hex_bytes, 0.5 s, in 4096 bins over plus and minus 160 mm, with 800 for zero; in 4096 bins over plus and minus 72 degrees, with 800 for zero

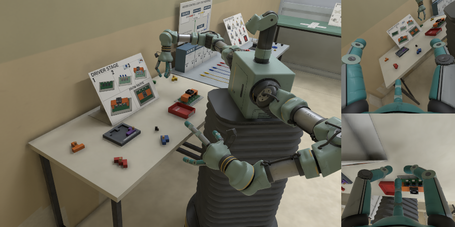R -9 724 1690, -4 97 -24, 98 8 20, 30, tips 0 -23 146, 20 12 147, -20 11 147. L 117 581 805, -51 7 85, 86 1 51, 142, tips 0 82 147, 71 -41 147, -71 -41 147. Base. Camera 849, 2 51 86, 100 -4 0

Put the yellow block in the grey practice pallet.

D88AC873D86185B9A7CAA800800800800800800800800800801801804800800800000800800800800800800800800800800800800
